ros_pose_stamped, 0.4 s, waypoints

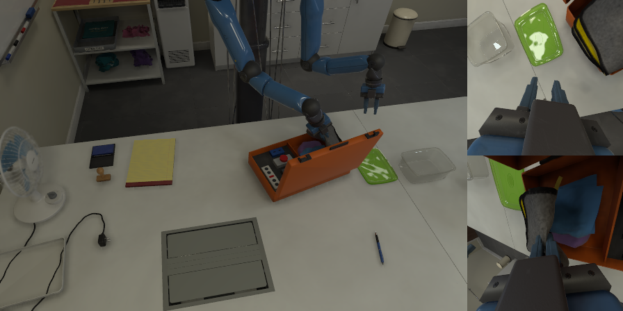R 473 215 159, -10 47 -87, 21 -85 -49, 9. L 411 447 222, 30 6 -95, -54 -81 -22, 31. Base. Camera 1444 -364 1182, -67 11 -74, 17 99 0
right_pose: {position: {x: 0.4732, y: 0.2147, z: 0.1593}, orientation: {x: -0.961, y: -0.117, z: 0.023, w: 0.250}}
right_gripper: {position: 0.0095}
left_pose: {position: {x: 0.4111, y: 0.4468, z: 0.2216}, orientation: {x: -0.942, y: 0.297, z: -0.136, w: 0.076}}
left_gripper: {position: 0.0313}
base: {forward: 0.0000, left: 0.0000, turn_left: 0.000}

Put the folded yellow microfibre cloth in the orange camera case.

right_pose: {position: {x: 0.4801, y: 0.1855, z: 0.1267}, orientation: {x: -0.951, y: -0.114, z: 0.035, w: 0.285}}
right_gripper: {position: 0.0048}
left_pose: {position: {x: 0.4112, y: 0.4468, z: 0.2216}, orientation: {x: -0.942, y: 0.297, z: -0.136, w: 0.076}}
base: {forward: 0.0000, left: 0.0002, turn_left: 0.000}
